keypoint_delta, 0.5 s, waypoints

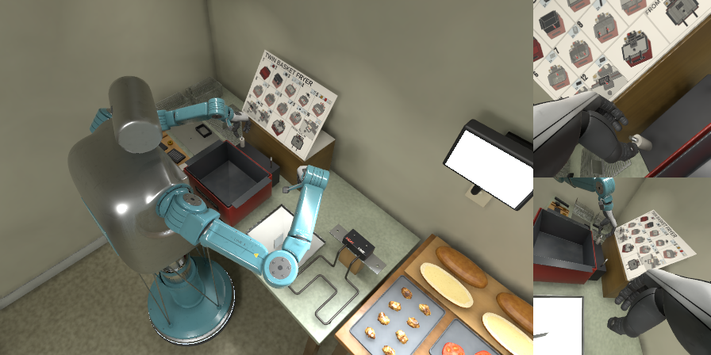R 118 1008 744, 0 100 0, -2 0 100, 24, tips 15 27 125, 22 67 126, 5 66 125. L -120 1133 1157, 0 100 0, -72 0 -70, 34, tips 15 -22 124, 21 -71 125, 4 -71 125. Base. Camera 2139, -1 78 62, 100 1 0

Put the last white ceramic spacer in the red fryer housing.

R499500500500500496500500505t500501500m499501500 L484488500497500497503500503t500501500i500500500m500498500 B499500500
